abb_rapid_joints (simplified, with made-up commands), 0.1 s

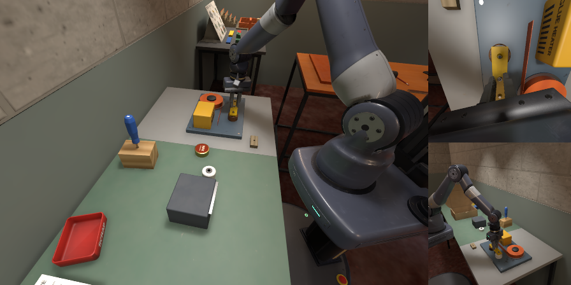R joints 68 52 81 0 48 25, 249 -457 71, 0 1 -100, 100 -4 0, 18. Torso joints 541. Base. Camera 485 276 534, -15 -72 -68, -98 17 3
MoveAbsJ [67.7,52.0,80.6,0.2,47.8,24.5], v10, fine, tool0;
g_MoveTo 18.2;
Set_torso [541.2];
Set_base [0.0,0.0,0.0];

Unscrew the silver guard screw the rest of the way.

MoveAbsJ [67.7,51.8,80.8,0.6,47.7,51.8], v20, fine, tool0;
